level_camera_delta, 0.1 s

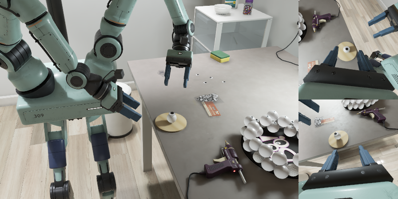R -47 530 771, 77 64 7, 10 -1 -99, 64. L 96 490 895, -18 68 -72, -97 0 24, 60. Camera 635, 0 53 85, 100 0 0

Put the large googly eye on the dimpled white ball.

R500500500500500500500 L507482526499501500500
